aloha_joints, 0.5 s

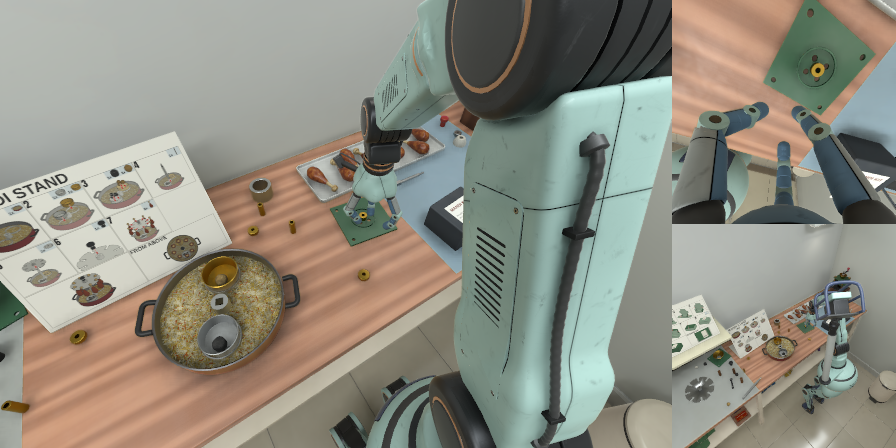R joints 20 13 117 6 41 73, 382 -136 104, 2 1 -100, -12 -99 -1, 45, tips 0 -29 147, 13 12 155, -39 22 147. Torso joints 268. Base. Head -32 52. Camera 37 170 650, 52 -33 -79, -53 -85 0
[0.347, 0.229, 2.050, 0.104, 0.710, 1.271, 0.32, 0.000, -0.029, 0.147, 0.013, 0.012, 0.155, -0.039, 0.022, 0.147, 0.268, 0.000, 0.000, 0.000, -0.558, 0.907]

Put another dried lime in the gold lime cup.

[0.540, 0.246, 2.060, 0.178, 0.629, 0.893, 0.31, 0.000, -0.029, 0.147, 0.013, 0.012, 0.155, -0.039, 0.023, 0.147, 0.268, 0.000, 0.000, 0.000, -0.557, 0.906]
